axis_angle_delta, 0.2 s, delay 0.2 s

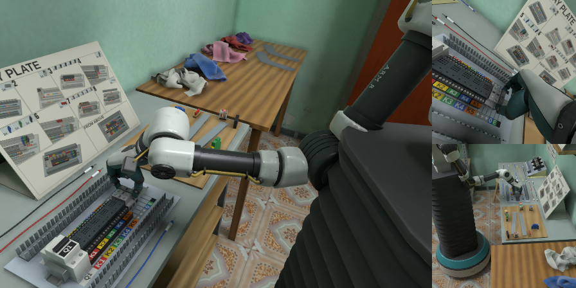R 528 -230 835, 1 1 -100, 91 -42 1, 20, tips 15 21 124, 15 68 125, 7 45 63, -10 43 56, -22 42 51. Base. Camera 378 249 1322, -9 -82 -57, -99 3 11

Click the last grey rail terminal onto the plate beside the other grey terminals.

position: -0.3 0.0 -1.1; rotation: 0.18 0.98 -0.11 0.3; gripper: 0.5; thumb: 0.2 1.7 -0.4; index: 0.3 -1.7 -0.5; ring: 0.0 0.0 0.0; little: 0.1 -0.1 0.1
base: 0.0 0.0 0.0
